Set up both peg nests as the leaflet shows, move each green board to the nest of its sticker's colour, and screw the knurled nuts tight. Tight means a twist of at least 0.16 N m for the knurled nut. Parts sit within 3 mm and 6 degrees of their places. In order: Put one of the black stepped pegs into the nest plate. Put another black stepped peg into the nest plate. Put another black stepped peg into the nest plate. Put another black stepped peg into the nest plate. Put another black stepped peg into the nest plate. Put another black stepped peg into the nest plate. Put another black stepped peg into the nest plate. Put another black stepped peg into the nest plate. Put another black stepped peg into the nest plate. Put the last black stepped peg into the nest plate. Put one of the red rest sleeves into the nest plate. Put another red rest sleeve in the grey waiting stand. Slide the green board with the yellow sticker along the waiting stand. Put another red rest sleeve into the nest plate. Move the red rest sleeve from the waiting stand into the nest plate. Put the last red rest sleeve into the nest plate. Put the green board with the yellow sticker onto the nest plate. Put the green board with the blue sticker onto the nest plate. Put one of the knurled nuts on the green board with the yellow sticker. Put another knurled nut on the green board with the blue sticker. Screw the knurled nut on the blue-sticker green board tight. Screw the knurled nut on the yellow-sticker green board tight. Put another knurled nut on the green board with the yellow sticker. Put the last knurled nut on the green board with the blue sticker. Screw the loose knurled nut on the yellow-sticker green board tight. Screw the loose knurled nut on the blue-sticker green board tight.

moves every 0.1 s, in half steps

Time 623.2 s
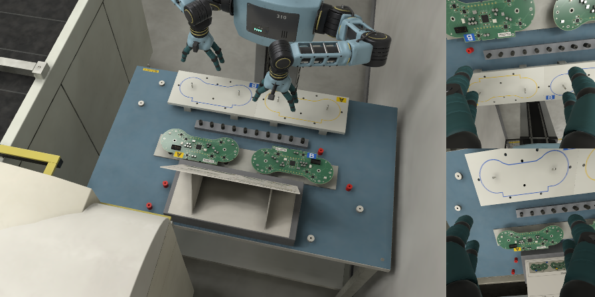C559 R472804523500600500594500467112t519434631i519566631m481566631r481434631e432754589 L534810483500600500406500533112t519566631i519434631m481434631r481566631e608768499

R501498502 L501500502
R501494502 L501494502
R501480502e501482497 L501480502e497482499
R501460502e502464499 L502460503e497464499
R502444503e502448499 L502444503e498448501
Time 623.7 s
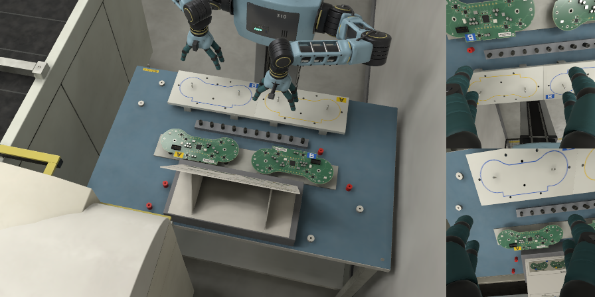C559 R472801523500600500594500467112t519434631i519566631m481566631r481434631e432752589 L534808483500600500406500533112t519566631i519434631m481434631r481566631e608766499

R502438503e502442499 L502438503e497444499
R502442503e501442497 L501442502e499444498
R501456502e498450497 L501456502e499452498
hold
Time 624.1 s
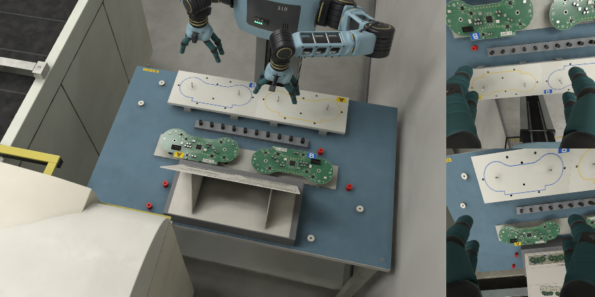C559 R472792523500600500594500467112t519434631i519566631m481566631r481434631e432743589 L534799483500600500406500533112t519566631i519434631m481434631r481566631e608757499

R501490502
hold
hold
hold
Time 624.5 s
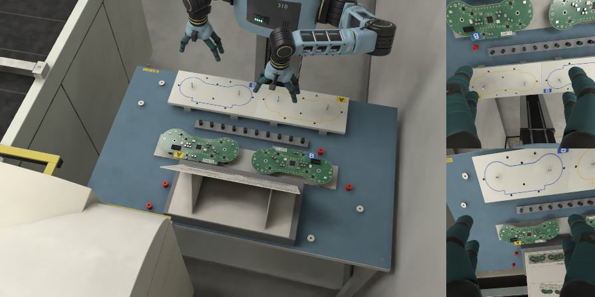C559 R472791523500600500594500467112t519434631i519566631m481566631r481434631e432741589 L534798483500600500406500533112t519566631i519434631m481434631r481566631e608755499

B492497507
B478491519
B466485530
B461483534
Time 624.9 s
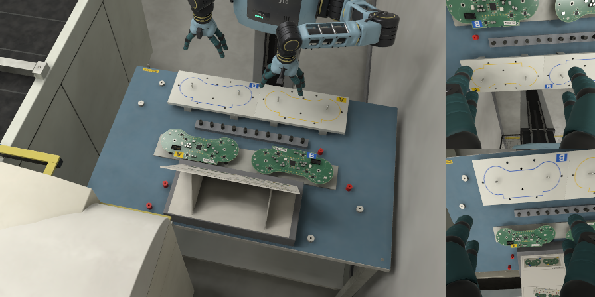C559 R476791529500600500596500472112t519434631i519566631m481566631r481434631e432741592 L541798493500600500404500528112t519566631i519434631m481434631r481566631e613755511

B465485530
B478491519
hold
hold
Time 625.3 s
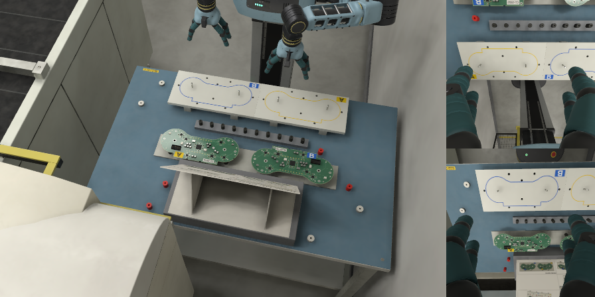C559 R478791536500600500597500477112t519434631i519566631m481566631r481434631e432741595 L544797503500600500403500523112t519566631i519434631m481434631r481566631e616755525

hold
hold
hold
hold
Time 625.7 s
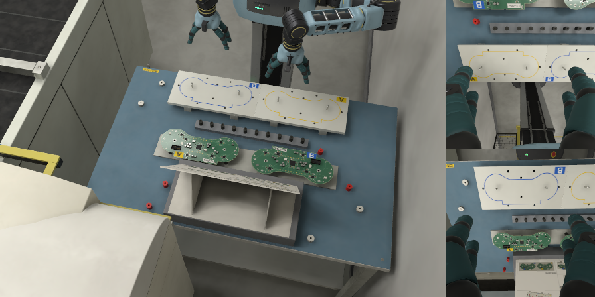C559 R479791535500600500597500477112t519434631i519566631m481566631r481434631e432741595 L545798502500600500403500523112t519566631i519434631m481434631r481566631e616755525

hold
hold
hold
hold
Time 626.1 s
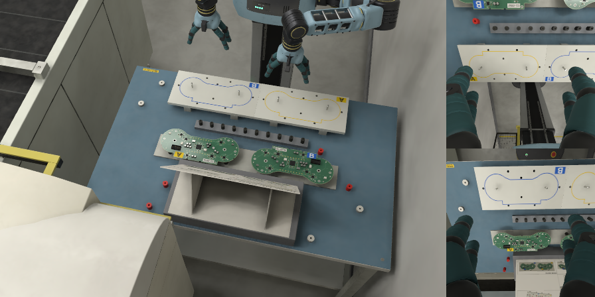C559 R478792534500600500597500477112t519434631i519566631m481566631r481434631e432741595 L544798501500600500403500523112t519566631i519434631m481434631r481566631e616755525

hold
hold
L499500506
L493504507503500505500
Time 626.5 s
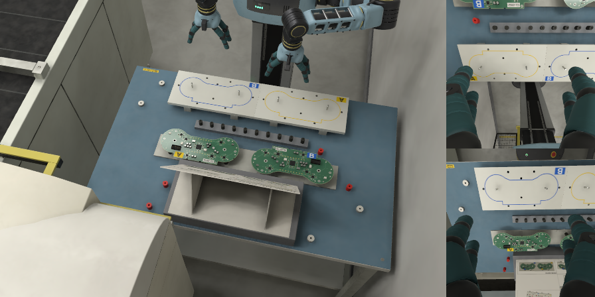C559 R479791535500600500597500477112t519434631i519566631m481566631r481434631e432741595 L544798502500600500403500523112t519566631i519434631m481434631r481566631e616755525

L479508519511502512500e500502500
L463512538520504522500e503502501
L445512557531504534500e506500501
L426508575542500547500e508502502
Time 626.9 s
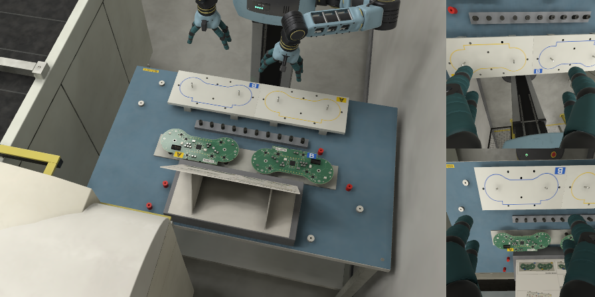C559 R478791535500600500597500477112t519434631i519566631m481566631r481434631e432741595 L538800508488599511404486524112t519566631i519434631m481434631r481566631e617755525

L409498587552494559500e514504503
R501500502 L394482593562486569500e514506503
L385460587570472578500e518508502
L378436567578456582500e521510502
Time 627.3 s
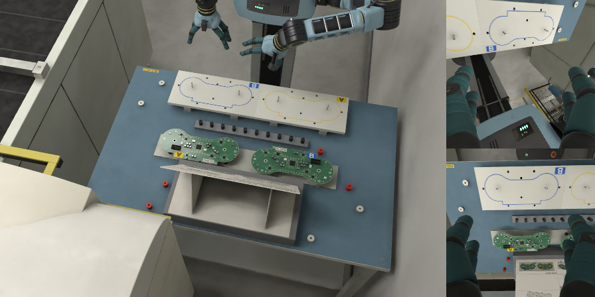C559 R478791534500600500597500477112t519434631i519566631m481566631r481434631e432741595 L521797522454580539415448506112t519566631i519434631m481434631r481566631e618755525

L380418534583436581500e522510504
L388410485588416575500e525512505
L407420428591396566500e525514505
L436448372596378551500e528514505
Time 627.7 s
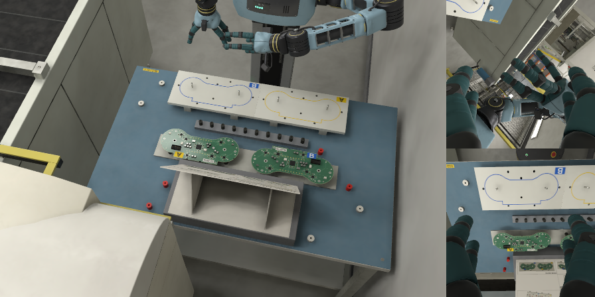C559 R478791535500600500597500477112t519434631i519566631m481566631r481434631e432741595 L502783521414535536450432446112t519566631i519434631m481434631r481566631e621756526

L474492328598362532500e528514505
L518544303602354510500e526514506
L566600307603352487500e526514506
L611648334601356467500e526516506
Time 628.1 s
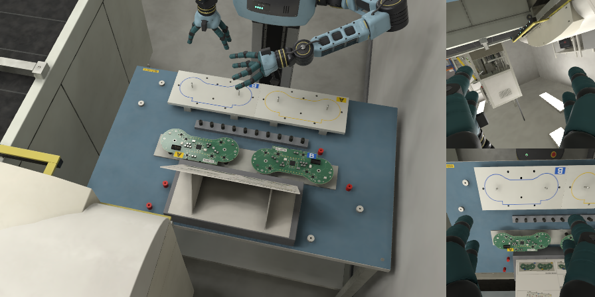C559 R478791534500600500597500477112t519434631i519566631m481566631r481434631e432741595 L503788490405524479515474405112t519566631i519434631m481434631r481566631e625758527

L647674382596368449500e529516507
L671680438588388434500e529520507
L680668493580410426500e526520506
L675646540578432422500e525518507
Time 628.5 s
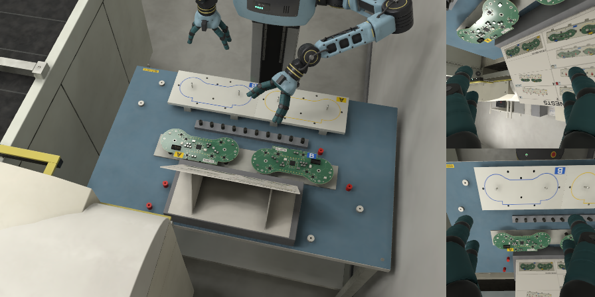C559 R479791534500600500597500477112t519434631i519566631m481566631r481434631e432741595 L529816478443567453565502424112t519566631i519434631m481434631r481566631e630761528

L664620576573452423500e519514506
L648594599572468428500e518516505
L631568609569480435500e515514504
L613544607564490444500e511514502
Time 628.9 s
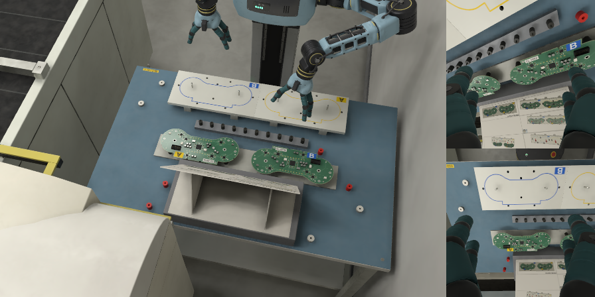C559 R479791535500600500597500477112t519434631i519566631m481566631r481434631e432741595 L552831492480595476578501438112t519566631i519434631m481434631r481566631e634764530

L591526597553496454500
L569512579544500465500
L547506558532500476500
L529502536520500484500
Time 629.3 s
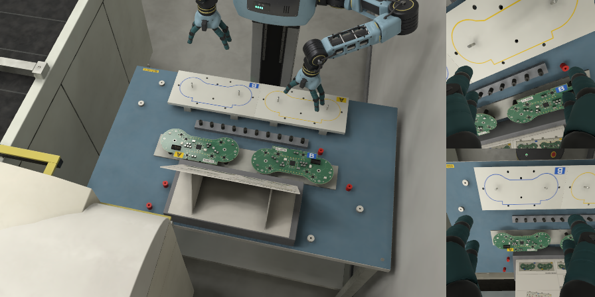C559 R479791534500600500597500477112t519434631i519566631m481566631r481434631e432741595 L563834503496600496579500438112t519566631i519434631m481434631r481566631e636765531

hold
hold
hold
hold
hold
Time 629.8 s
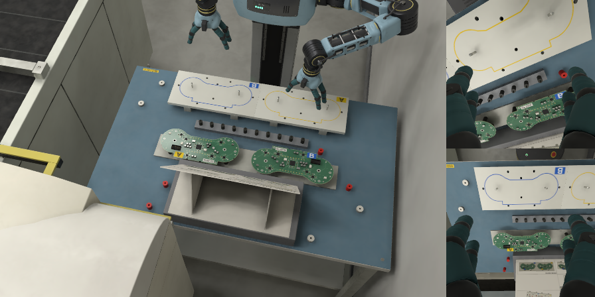C559 R479791534500600500597500477112t519434631i519566631m481566631r481434631e432741595 L565834505500600500579500438112t519566631i519434631m481434631r481566631e636765531

hold
L499498503
L501498504
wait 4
R499500503501500497500
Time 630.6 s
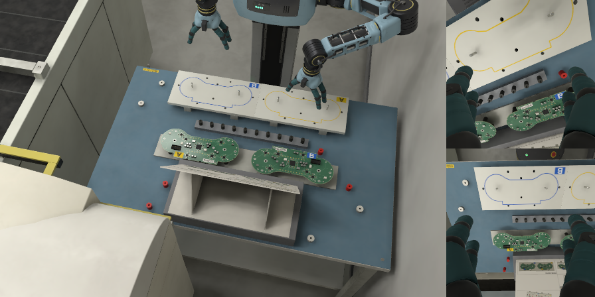C559 R479791534500600500597500477112t519434631i519566631m481566631r481434631e432741595 L565834506500600500579500438112t519566631i519434631m481434631r481566631e636765531

R499500503500502493500
R497502502500504486500e491504516
R495502503497506478500e488506528
R494502502495508467500e481510540
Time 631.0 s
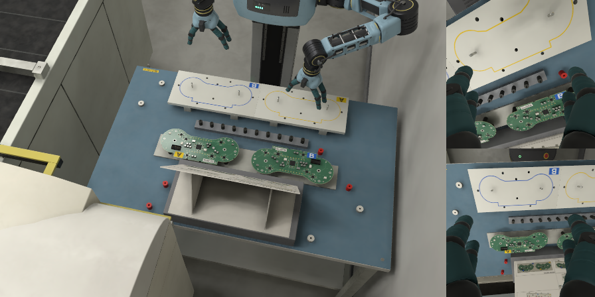C559 R478792534508600500596492475112t519434631i519566631m481566631r481434631e431742597 L565834506500600500579500438112t519566631i519434631m481434631r481566631e636765531

R496502501492512457500e475520549
R497498495489514445500e469528558
R498492489483518434500e465538565
R499484484479522424500e463548569
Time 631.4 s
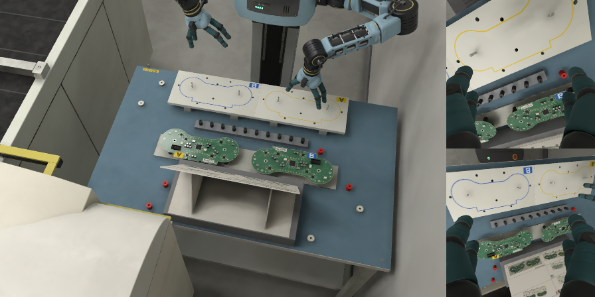C559 R478791533537592492587462469112t519434631i519566631m481566631r481434631e426745606 L565834506500600500579500438112t519566631i519434631m481434631r481566631e636765531

R499474474473526414500e459562572
R497464463468530408500e459576567
R493456454464536401500e460592562
R485450443463542397500e461606553
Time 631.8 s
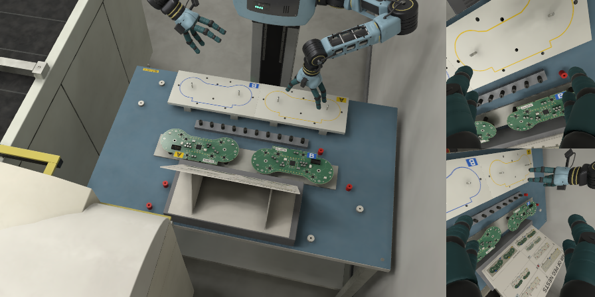C559 R478785527573561469552421468112t519434631i519566631m481566631r481434631e420756617 L565834506500600500579500438112t519566631i519434631m481434631r481566631e636765531

R476450434463546394500e464618539
R472458424468552393500e469630522
R474476416479554395500e474634501
R486502410494554400500e481640476
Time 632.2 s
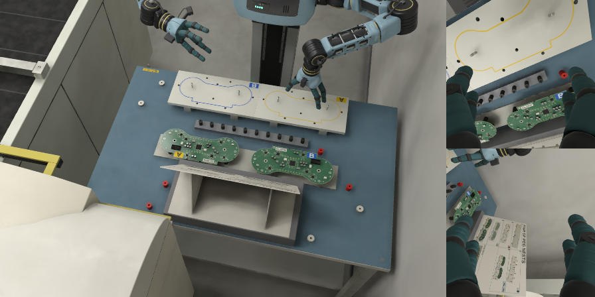C559 R474778514581507441492403477112t519434631i519566631m481566631r481434631e415775622 L565834506500600500579500438112t519566631i519434631m481434631r481566631e636765531

R510536406513548409500e489632452
R545570406529542422500e501624427
R591604410544532443500e509612404
R633636418553524475500e519590380
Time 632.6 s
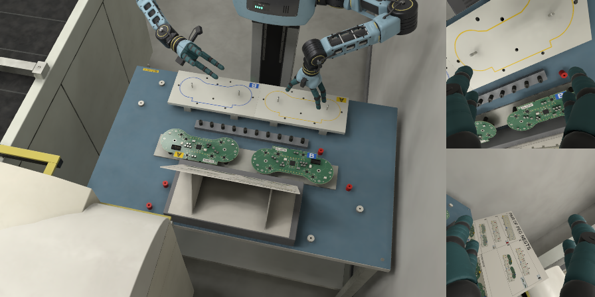C559 R480788498563486424448420472112t519434631i519566631m481566631r481434631e414795613 L565834506500600500579500438112t519566631i519434631m481434631r481566631e636765531

R654656431555518520500e526562365
R646662451549508568500e531530365
R618656477539494606500e532498374
R584640505530474628500e531474389
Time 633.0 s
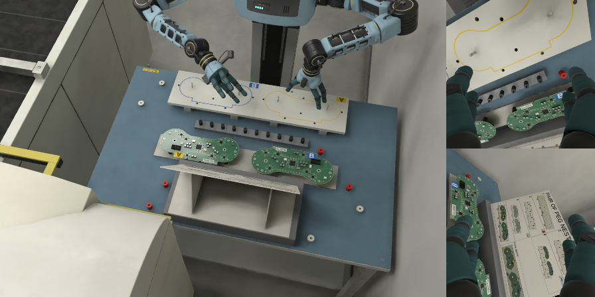C559 R501813489557524421472416454112t519434631i519566631m481566631r481434631e418804592 L565834505500600500579500438112t519566631i519434631m481434631r481566631e636765531

R553618527524456634500e530460402
R531596544522438631500
R515580560522426623500
R503564571523416615500
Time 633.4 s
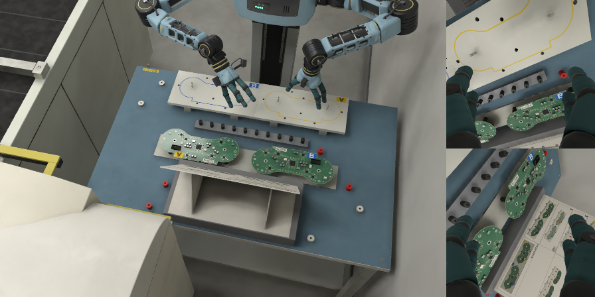C559 R506830496545569443545427448112t519434631i519566631m481566631r481434631e422797579 L565834506500600500579500438112t519566631i519434631m481434631r481566631e636765531

R491546579525410604500
R482530580527408593500e530448445
R475518580530410579500e531444450
R472506575532414568500e530444460
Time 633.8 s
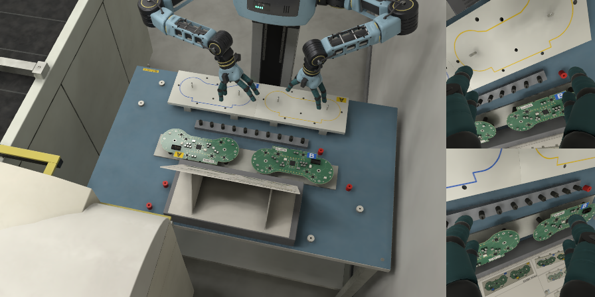C559 R503836509525593472592468476112t519434631i519566631m481566631r481434631e427789570 L565834506500600500579500438112t519566631i519434631m481434631r481566631e636765531

R470498569531422556500e527452465 Le500502500
R470490559530432547500e524458471
R472488551526442538500e523466477
R477486540522454529500
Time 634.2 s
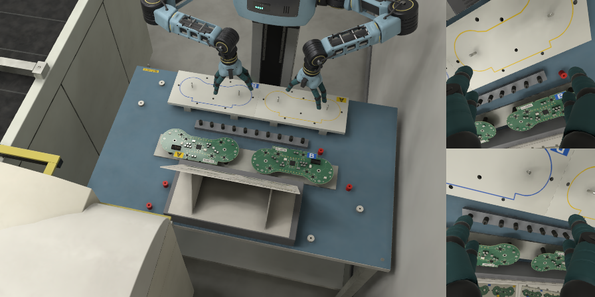C559 R498835519507600493599494509112t519434631i519566631m481566631r481434631e430782566 L565834506500600500579500438112t519566631i519434631m481434631r481566631e636765531

R483488529516468520500
R490490517511480512500
hold
hold
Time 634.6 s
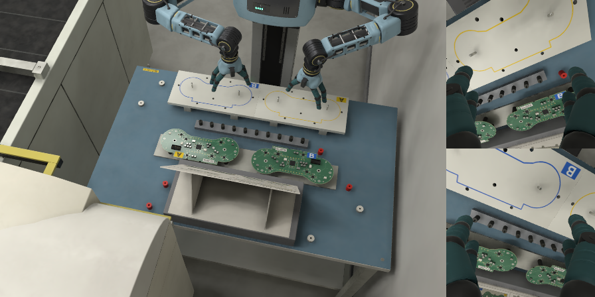C559 R496834522500600500598500520112t519434631i519566631m481566631r481434631e432780564 L565834506500600500579500438112t519566631i519434631m481434631r481566631e636766531

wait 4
R499498503
hold
hold
R508512487t500508500i500492500m500492500r500508500 L499510488t500492500i500508500m500508500r500492500
R516526467t500512500i500488500m500488500r500512500 L498524472t500488500i500512500m500512500r500488500
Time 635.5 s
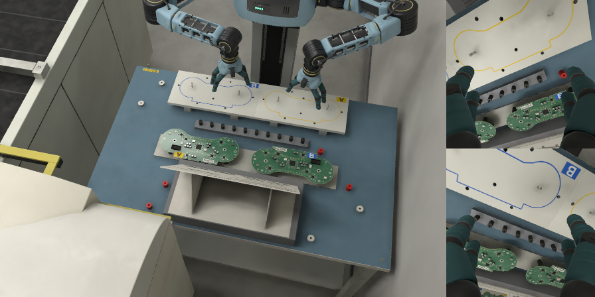C559 R496835521500600500598500520107t519439631i519562631m481562631r481438632e432780564 L565835505500600500579500438107t519561631i519438631m481438631r481562632e636766531

R528544442t500511500i500489500m500489500r500511500 L494542449t500489500i500512500m500512500r500489500
R538558421t500511500i500489500m500489500r500511500 L493558430t500489500i500511500m500511500r500489500
R544566409t500511500i500489500m500489500r500511500 L492568418498500501500t500489500i500511500m500511500r500489500
R548572404t500511500i500489500m500489500r500511500 L492572414t500489500i500511500m500511500r500489500e453530464
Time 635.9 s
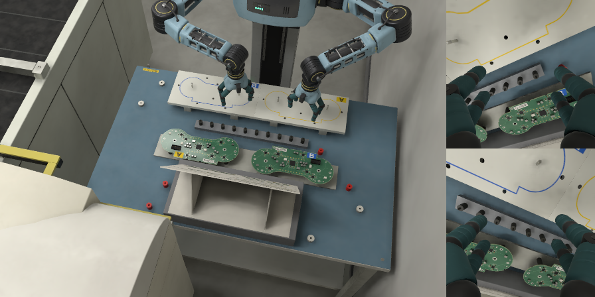C559 R502843508500600501598500520079t519453631i519548632m481548632r481452632e440784556 L564844494500600501579500438079t519547631i519452631m481452631r481548632e631769527

R547572402t500511500i500489500m500489500r500511500 L492572414t500489500i500511500m500511500r500489500e449530465
R546570405t500511500i500489500m500489500r500511500 L491570416t500489500i500511500m500511500r500489500
R540562417t500511500i500489500m500489500r500511500 L491562426t500489500i500511500m500511500r500489500
R533550431t500512500i500489500m500489500r500511500 L492548440t500488500i500511500m500511500r500489500
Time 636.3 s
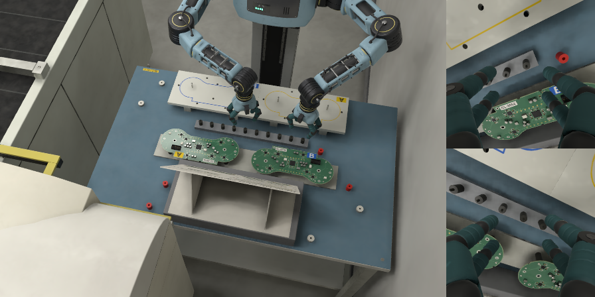C559 R509854494500600502598500520053t519467631i519536632m481536632r481464632e454790548 L562854481500600501579501438052t519533631i519464632m481464632r481536632e624774521

R521534456t500512500i500488500m500488500r500512500 L496530462t500488500i500512500m500512500r500488500
Rt500508500i500488500m500488500r500512500 Lt500492500i500512500m500512500r500488500
R504506495t500506499i500494499m500494499r500506499 Lt500494499i500506499m500506499r500494499
Ri500494499m500493499r500507499 L498500501i500506499m500506499r500493499
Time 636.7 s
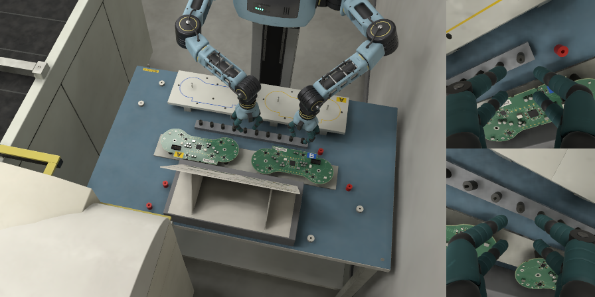C559 R511857489500600501598500520031t519478631i519525631m481525631r481475631e460792546 L562857477500600500579500438031t519522631i519476631m481476631r481525631e621776520

Rt500504499i500494499m500494499r500506499 Lt500493498i500509497m500509497r500491497
Rt500509498i500485496m500485496r500515496 Lt500499500i500503500m500503500r500497500
Rt500503500i500495499m500495499r500505499 Lt500494498i500510497m500510497r500490497
Rt500498501i500502501m500502501r500498501 Lt500502501i500498501m500498501r500502501
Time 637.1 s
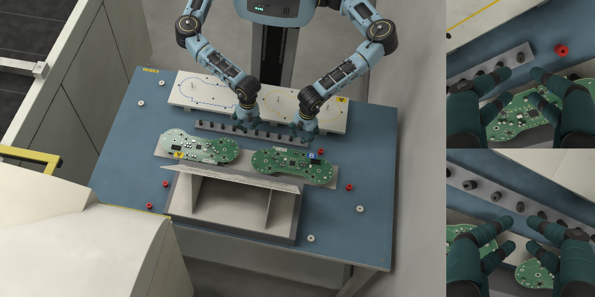C559 R511857489500600500598500520016t519483630i519515629m481515629r481485629e460792546 L562858477500600500579500438018t519517630i519483629m481483629r481517629e621777520

R499508503 L499508503i500498501m500498501r500502501
R498524501 L499524503
R500546500 L499546503
R499564498500498500500e516526499 L498564501
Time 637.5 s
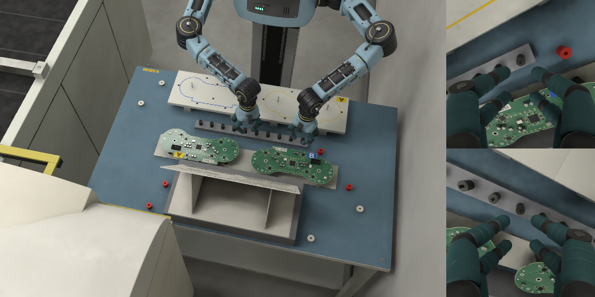C559 R511862489500600500598500520024t519480631i519520631m481520631r481480631e460794546 L562862477500600500579500438024t519520631i519480631m481480631r481520631e620778519

R500570500 L498568501
R498562501 L499564503
R498548504 L499548503
R498528504497500499500 Le491510497
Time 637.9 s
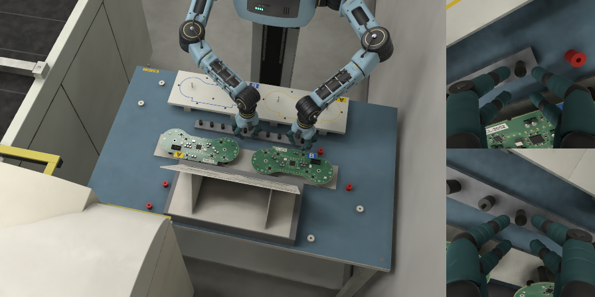C559 R511871489500600501598500521024t519480631i519520631m481520631r481480631e462798546 L562871477500600500579500438024t519520631i519480631m481480631r481520631e618783518

R499512503
L499502503
R499500503
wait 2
Rt500505500i500495500m500495500r500505500 Lt500495500i500504500m500504500r500496500
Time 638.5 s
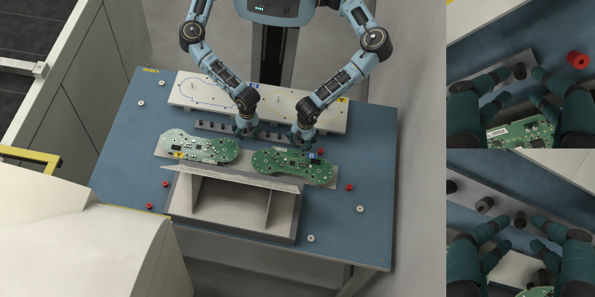C559 R511872489500600500598500521024t519480631i519520631m481520631r481480631e463799546 L562872477500600500579500438024t519520631i519480631m481480631r481520631e617783518

R499500503 L499500503
Rt500505500i500495500m500495500r500505500 Lt500495500i500504500m500504500r500495500
R499498503t500505500i500495500m500495500r500505500 L499498503t500495500i500504500m500504500r500495500
Rt500503499i500496499m500496499r500504499 Lt500496500i500504500m500504500r500496500
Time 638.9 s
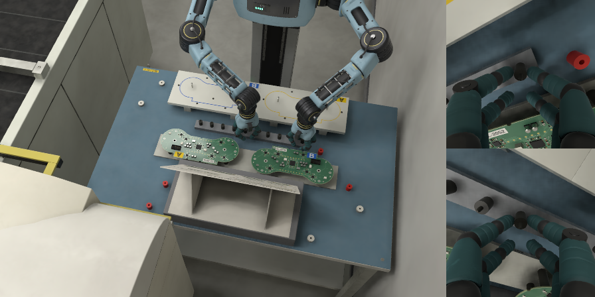C559 R511872489500600500598500521013t519486631i519515631m481515631r481485631e463799546 L562873477500600500579500438014t519515631i519484631m481484631r481515631e617783518

R499498503t500510496i500484494m500485494r500515494 L499498503t500499500i500502500m500502500r500499500
Rt500517491i500473485m500474486r500526486 Lt500492496i500513495m500512495r500488495
R498496504t500519490i500470482m500474484r500526484 L499496503t500484492i500525487m500523488r500477488
R498486504t500518491i500472484m500480488r500520488 L499484503t500481490i500529484m500526485r500474485
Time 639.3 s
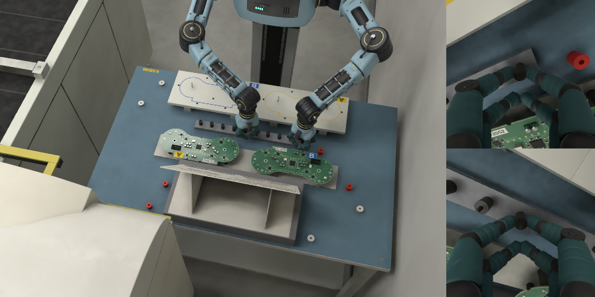C559 R511872489500600500598500521008t519488630i519513630m481505628r481495628e462799546 L562873477500600500579500438009t519512630i519486631m481494628r481506628e617783518

R499472503t500517492i500473485m500481489r500519489 L498466501t500483492i500527485m500518489r500481489
R499454503 L499442503t500483492i500528485m500518489
R499440503m500482489r500518489 L501424504
R499426506t500516493i500474486m500482490r500518490 L508414509m500518490e521460512
